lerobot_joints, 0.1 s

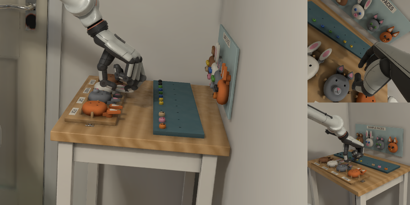R joints 23 -8 126 -12 31 -3, 525 -178 48, -3 0 -100, 91 -42 -3, 9, tips 24 45 154, 25 88 156, 9 62 102, -14 57 90, -31 55 82. Torso joints 318. Base. Camera -7 -1598 460, 40 87 -28, 92 -39 8
{"j1.pos": 22.5, "j2.pos": -7.8, "j3.pos": 125.9, "j4.pos": -11.9, "j5.pos": 30.9, "j6.pos": -3.0, "grip.pos": 7, "thumb_x.pos": 23.9, "thumb_y.pos": 44.8, "thumb_z.pos": 154.5, "index_x.pos": 24.9, "index_y.pos": 88.4, "index_z.pos": 156.2, "middle_x.pos": 9.2, "middle_y.pos": 62.2, "middle_z.pos": 101.9, "ring_x.pos": -13.7, "ring_y.pos": 57.0, "ring_z.pos": 90.2, "little_x.pos": -30.5, "little_y.pos": 55.2, "little_z.pos": 81.9, "t1.pos": 318.1, "forward.pos": 0.0, "left.pos": 0.0, "turn_left.pos": 0.0}

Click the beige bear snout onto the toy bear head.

{"j1.pos": 25.5, "j2.pos": -1.2, "j3.pos": 119.3, "j4.pos": -7.7, "j5.pos": 29.6, "j6.pos": -8.5, "grip.pos": 7, "thumb_x.pos": 23.9, "thumb_y.pos": 45.0, "thumb_z.pos": 154.7, "index_x.pos": 24.7, "index_y.pos": 88.2, "index_z.pos": 155.9, "middle_x.pos": 9.3, "middle_y.pos": 62.2, "middle_z.pos": 104.9, "ring_x.pos": -14.1, "ring_y.pos": 56.9, "ring_z.pos": 93.0, "little_x.pos": -30.2, "little_y.pos": 55.7, "little_z.pos": 83.4, "t1.pos": 318.1, "forward.pos": 0.0, "left.pos": -0.1, "turn_left.pos": 0.0}
